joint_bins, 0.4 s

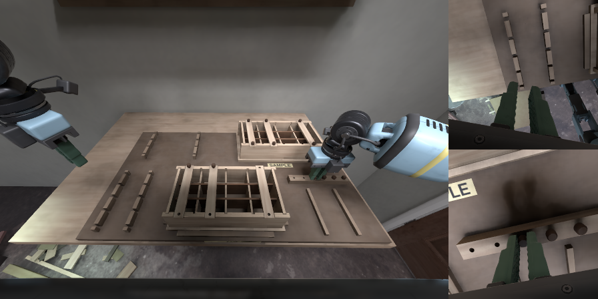R joints 103 59 -88 106 -96 87 -132, 477 -319 932, 0 -1 -100, -1 -100 1, 11. L joints 124 69 -81 118 104 -106 26, 399 344 1108, 0 0 -100, -42 -91 0, 16. Torso joints 450. Base. Head 0 45. Camera 169 0 1367, 71 0 -71, 0 -100 0

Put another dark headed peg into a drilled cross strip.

137 128 134 130 136 140 129 0 128 128 128 128 128 128 128 37 128 128 128 128 128 128
